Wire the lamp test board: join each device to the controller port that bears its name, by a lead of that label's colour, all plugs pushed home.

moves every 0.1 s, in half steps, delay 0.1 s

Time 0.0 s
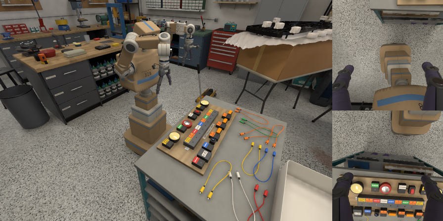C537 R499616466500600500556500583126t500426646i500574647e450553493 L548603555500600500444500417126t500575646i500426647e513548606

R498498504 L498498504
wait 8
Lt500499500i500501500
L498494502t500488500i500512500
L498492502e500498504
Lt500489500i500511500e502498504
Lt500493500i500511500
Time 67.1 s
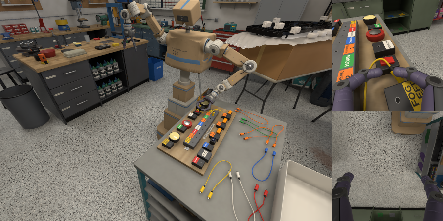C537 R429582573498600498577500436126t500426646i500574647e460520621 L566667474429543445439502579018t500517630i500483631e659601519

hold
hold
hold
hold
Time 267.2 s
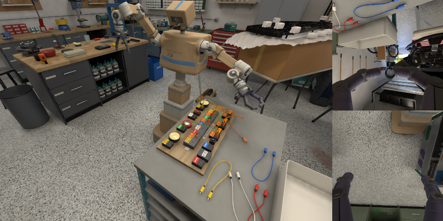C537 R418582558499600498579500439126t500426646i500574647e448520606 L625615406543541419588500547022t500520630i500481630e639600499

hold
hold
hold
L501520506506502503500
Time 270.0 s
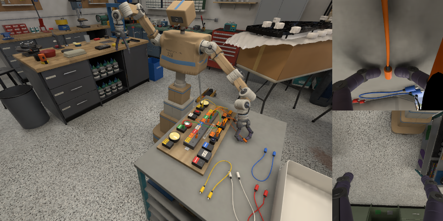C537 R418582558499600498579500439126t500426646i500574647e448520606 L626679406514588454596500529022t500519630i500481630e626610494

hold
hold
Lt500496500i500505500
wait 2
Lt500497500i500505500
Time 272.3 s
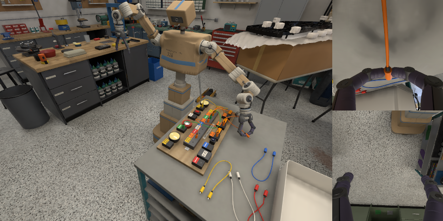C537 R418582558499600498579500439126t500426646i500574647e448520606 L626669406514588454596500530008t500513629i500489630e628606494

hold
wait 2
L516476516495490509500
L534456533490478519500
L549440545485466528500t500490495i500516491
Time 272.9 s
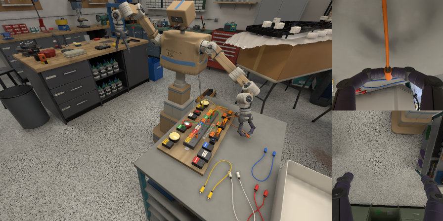C537 R418582557499600498579500439126t500426646i500574647e448520606 L627668407513587453595502532008t500513629i500489630e630606495

L551438549485460534500t500488493i500518488e559498550
L549436551484456540500t500486492i500521486e550510555
L546440554484456542500t500485490i500524483e542516556
L540446556486456542500t500483488i500526480e542510558
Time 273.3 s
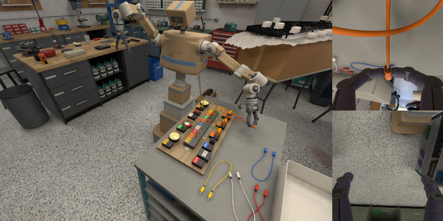C537 R418582558499600498579500439126t500426646i500574647e448520606 L636656416507584447580527553008t500513629i500489630e642606505

L534452559488458541500t500481486i500529477e538506558
L530456561488458543500e537506563
L527460564488458543500e533506567
L521466566491458545500e531506571
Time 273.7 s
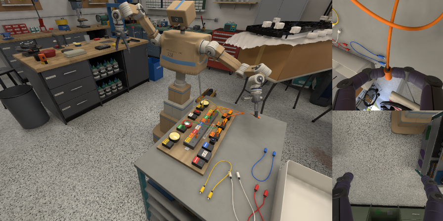C537 R418582558499600498579500439126t500426646i500574647e448520606 L644646427500580439549553569008t500513629i500489630e651608518

L515468567491462545500e528504574
L509472567493464547500e524504578
L505470568493464547500e523496584
L501468564493464549500e520488582
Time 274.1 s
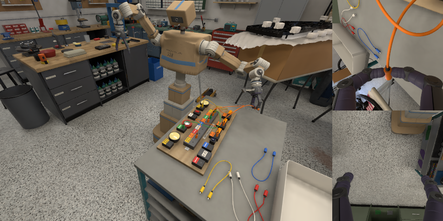C537 R418582558499600498579500439126t500426646i500574647e448521606 L647640440493574433509567573008t500513629i500489630e656610534

L490464559495464551500e518482579
L468466539495466551500e510488555
L448472519497468551500
L433484509497470553500
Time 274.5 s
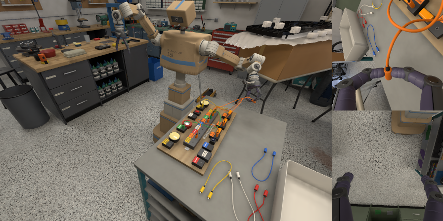C537 R418582558499600498579500439126t500426646i500574647e448521606 L644634451486567427467566568008t500513629i500489630e660607550

L428492507499470552500t500483488i500527479
L425502510499470552500t500486491i500523484
L425514512500472554500t500489493i500518488
L435536509502474554500t500492495i500514491
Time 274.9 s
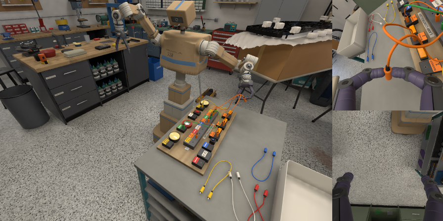C537 R418582557499600498579500439126t500426646i500574647e448521605 L629632452479560423431547555008t500513629i500489630e656614551

L444558508504476554500
L458578506504478554500t500489494i500517490
L473590507503480550500
L483582506501486532500t500487492i500520487
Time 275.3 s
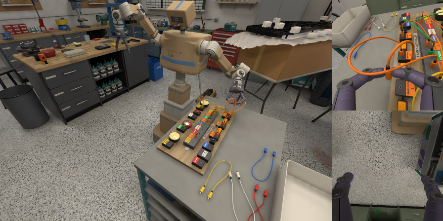C537 R418582558499600498579500439126t500426646i500574647e448521605 L617644453472552419410515541008t500513629i500489630e644630558

L490562505t500485491i500523485
L496532504t500483489i500525482
Lt500486492i500521486
Lt500490494i500517490
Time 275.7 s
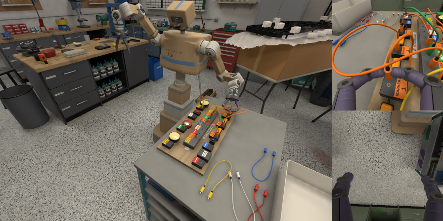C537 R418582558499600498579500439126t500426646i500574647e448521606 L615657453470548418407502536008t500513630i500489630e632638563

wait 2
Li500516490
L500496502
L502496500
hold
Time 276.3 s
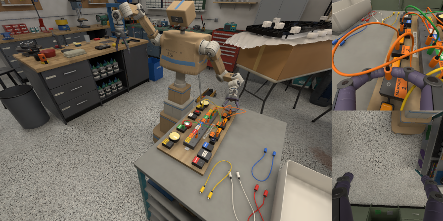C537 R418582558499600498579500439126t500426646i500574647e448521605 L615657453470549418407502536008t500513630i500489630e632638563

hold
hold
L500498504
L501502506
L501506506
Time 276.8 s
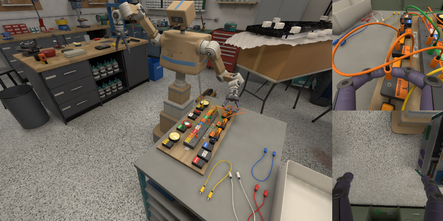C537 R418582558499600498579500439126t500426646i500574647e448521605 L615657453470549418407502536008t500513630i500489630e632638563

L501508506
L501508506498500500500
L503510508
L501510506
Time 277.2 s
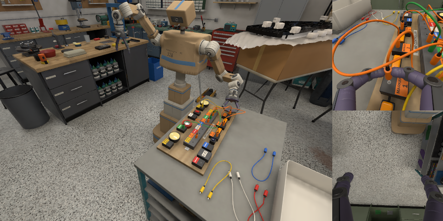C537 R418582558499600498579500439126t500426646i500574647e448521605 L615660454470548418407502536008t500513630i500489630e631639564

L500508504
L500506502
L500504502
L500502502
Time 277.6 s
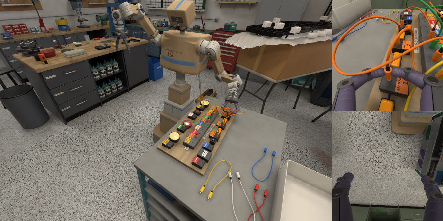C537 R418582558499600498579500439126t500426646i500574647e448521605 L616662454470548418407502536008t500513630i500489630e629639565

L500502502
L500502502
L500502502
L500504502
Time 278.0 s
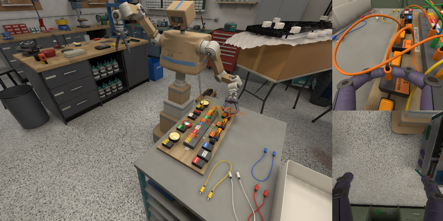C537 R418582558499600498579500439126t500426646i500574647e448521605 L616663454470548418407502536008t500513630i500489630e629640565

L500504502t500488493i500519488
L500506502t500486491i500522485
L500506502t500484490i500525483
L500508502t500482488i500527480
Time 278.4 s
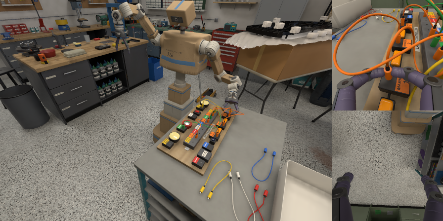C537 R418582558499600498579500439126t500426646i500574647e448521605 L616664454470548417407502536008t500513630i500489630e628640565

L500510502t500481486i500529477
L500498502500500500500t500480485i500530475
hold
hold
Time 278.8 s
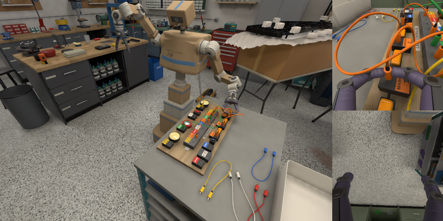C537 R418582558499600498579500439126t500426646i500574647e448521605 L616664454470548418407502536008t500513630i500489630e628640565

hold
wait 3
L500496502
L500500502
L500504502
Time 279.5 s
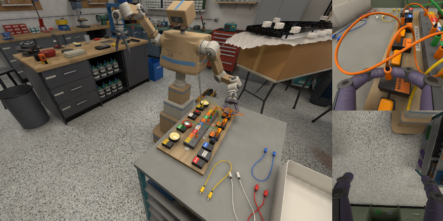C537 R418582558499600498579500439126t500426646i500574647e448521606 L616664454470548418407502536008t500513630i500489630e628640565

L500506502
L500510502
L500514502
L500514502
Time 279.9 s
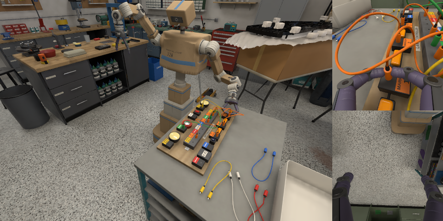C537 R418582558499600498579500439126t500426646i500574647e448521605 L615665454470547417407503536008t500513630i500489630e628640565

L500516502
L500518502
L500522502
L502524502
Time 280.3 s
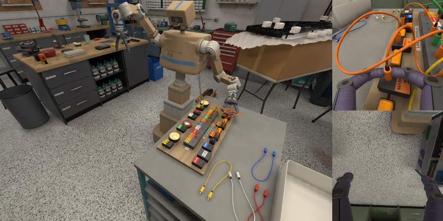C537 R418582558499600498579500439126t500426646i500574647e448521605 L615665454470547417407503536007t500512629i500489630e627640565

L502528504
L502530504
L504500498500500500500
hold
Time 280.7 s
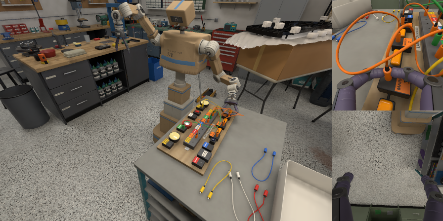C537 R417582558499600498579500439126t500426646i500574647e448521605 L615666454470546416407503536007t500512628i500489629e627641565

hold
hold
hold
hold
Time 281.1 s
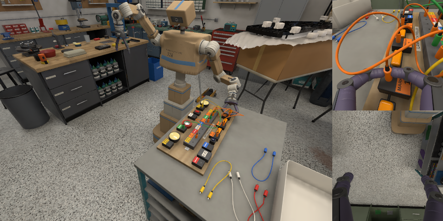C537 R418582558499600498579500439126t500426646i500574647e448521605 L615665453470546417407503536007t500512629i500489629e627641565

L502498502
hold
hold
hold
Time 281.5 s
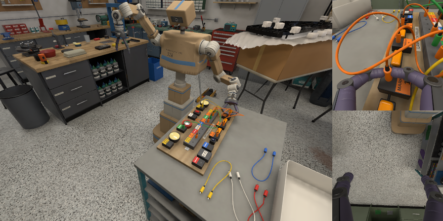C537 R418582558499600498579500439126t500426646i500574647e448521605 L615665454470546417407503536007t500512629i500489630e627641565

L500496502
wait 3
Lt500480486i500530477
L502500502t500484490i500525483
L502502502t500495496i500510493
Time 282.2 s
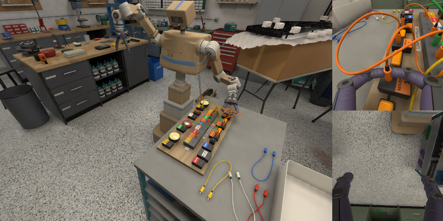C537 R418582558499600498579500439126t500426646i500574647e448521605 L615665454470546417407503536007t500512629i500489630e627641565

Lt500505501i500495500
L502502500t500507502i500492501
Lt500507501i500491501
Lt500505501
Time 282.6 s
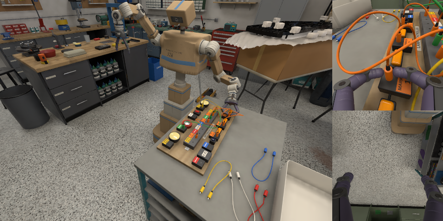C537 R418582558499600498579500439126t500426646i500574647e448521605 L616666453470546417407503535017t500518630i500484630e627641565

Lt500501500i500498501
hold
Li500501500
hold
L500496504
L501494508
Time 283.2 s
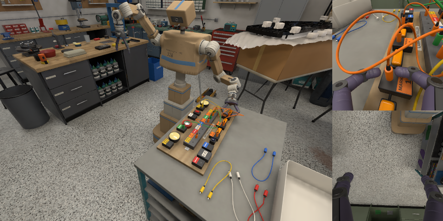C537 R418582558499600498579500439126t500426646i500574647e448521605 L616666453470546417407503536023t500520630i500481631e627641565

L506484519
L511472531
L518452540
L525432546
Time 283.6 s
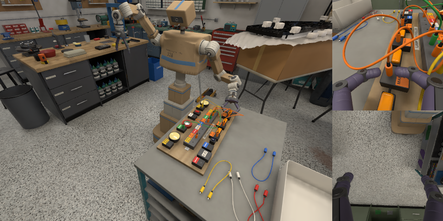C537 R418582558499600498579500439126t500426646i500574647e448521606 L618661459470546417407503535023t500520630i500481631e629638570

L528416535
L526408515
L526404497
L525398487
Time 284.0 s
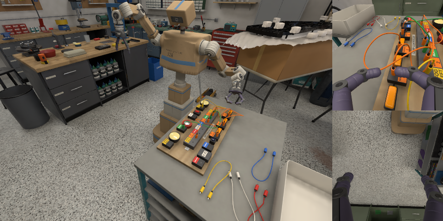C537 R418582558499600498579500439126t500426646i500574647e448521605 L624643463470546417407503535023t500520630i500481631e641628571

L524400483
L524398481
L522402484
L522404484e544444455
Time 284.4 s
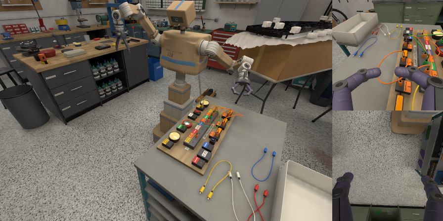C537 R418582558499600498579500439126t500426646i500574647e448521605 L628625459470547417407503536023t500520630i500481631e652619566

L517424486e510502419
L515444490e491530410
L514466495498500500500e490518441
hold
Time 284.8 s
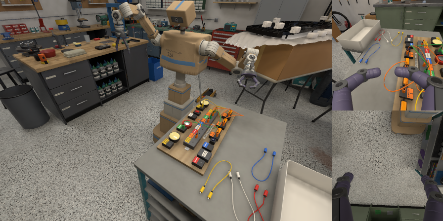C537 R418582557499600498579500439126t500426646i500574647e448521605 L632611456470546416407503536023t500520630i500481631e656615552

hold
L498496504500500500500
hold
hold
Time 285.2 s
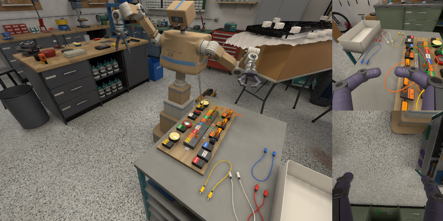C537 R418582558499600498579500439126t500426646i500574647e448520606 L632610456469546417407503536023t500520630i500481631e655615550

L500498504
hold
L498496504
L496492500496504500500
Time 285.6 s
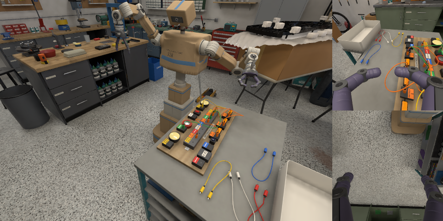C537 R418582558499600498579500439126t500426646i500574647e448521606 L632610456469546417407503536023t500520630i500481631e655615550

L494486497494506501500
L489482495492508501500e502498502
L487476493488512501500e503496506
L485470493482516502500e501498506
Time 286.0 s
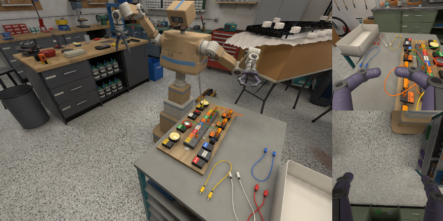C537 R418582558499600498579500439126t500426646i500574647e448521606 L630608455465542416409504540023t500520630i500481631e655615549

L485460491478518502500e500500504
L485454489474518501500e500500504
L487448487468518499500e501500506
L491442489462518498500e501500508
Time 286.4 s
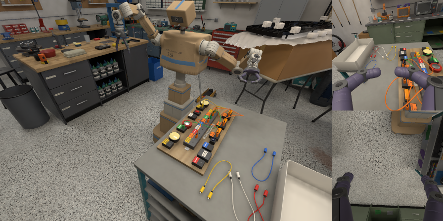C537 R418582558499600498579500439126t500426646i500574647e448521605 L627599451453526416415513551023t500520630i500481631e656615551

L497434492457518496500e501500508
L504430496451516495500e499500508
L512424499445514492500e499500508
L522420504436510488500e499500510
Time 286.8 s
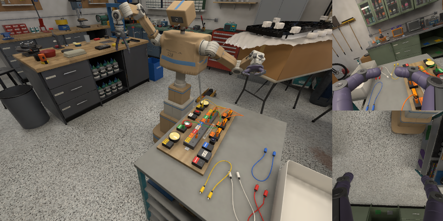C537 R418582558499600498579500439126t500426646i500574647e448521605 L627586450444504417422531554023t500520630i500481631e656614552

L533420511432504485500e501498510
L544420520424498480500e499500512
L555422531417490472500e499500510
L563430542410480467500e499502508
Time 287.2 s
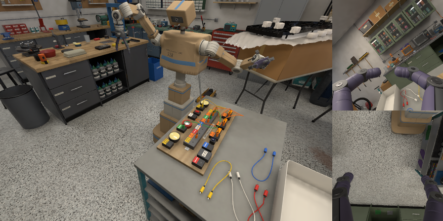C537 R418582558499600498579500439126t500426646i500574647e448521606 L636567453441467426431568525023t500520630i500481631e657613555

L565438550405470459500e499502506
L566448556405460455500e498502500
L564458558407452453500
L562466556409444451500
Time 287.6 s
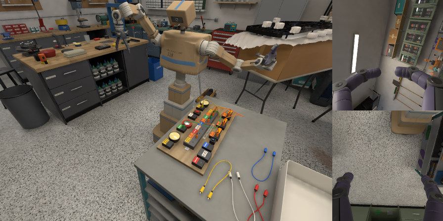C537 R418582558499600498579500439126t500426646i500574647e448521606 L648557462443444440454582467023t500520630i500481631e657613556

L560472552411436453500
L557474550411430455500
L555476549413426459500
L559476548412420463500
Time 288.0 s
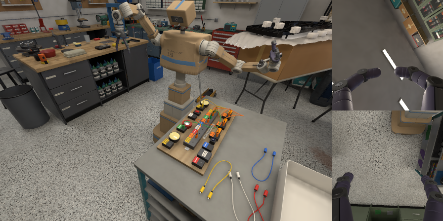C537 R418582558499600498579500439126t500426646i500574647e448521606 L660551473445430455507550414023t500520630i500481631e656614554

L564476554409416471500e484524443
L569476565404422488500
L562482576417448511500
L552492575434484525500
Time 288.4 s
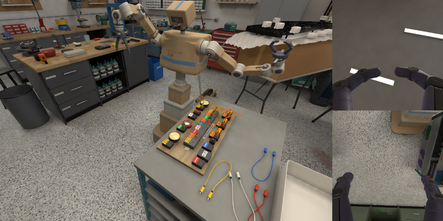C537 R418582558499600498579500439126t500426646i500574647e448521605 L676547487456412481563484424023t500520630i500481631e652619539

L542500574447514530500
L538508575451530527500
L534520575452536525500
L534532573450536521500
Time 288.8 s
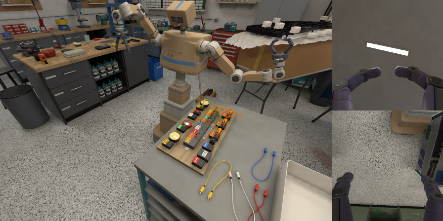C537 R418582558499600498579500439126t500426646i500574647e448521606 L683548501471405514558471424023t500520630i500481631e645623526

L529542569449532517500
L527552566447530513500
L522562558445528510500
L517570549444526508500e460456426
